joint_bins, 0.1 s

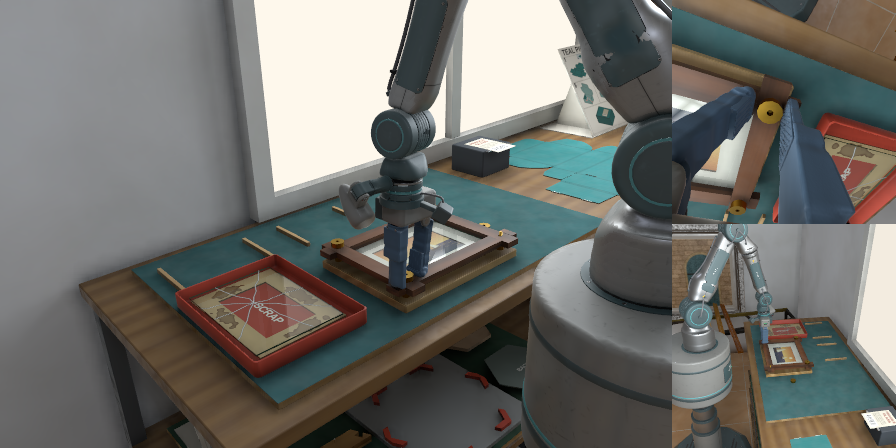R joints -34 25 138 10 16 10, 323 215 70, -1 5 -100, -25 97 5, 32. Torso joints 227. Base. Camera -416 672 557, 83 -39 -40, -45 -89 -6

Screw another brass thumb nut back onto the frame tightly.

129 128 128 127 131 83 90 128 128 128 128
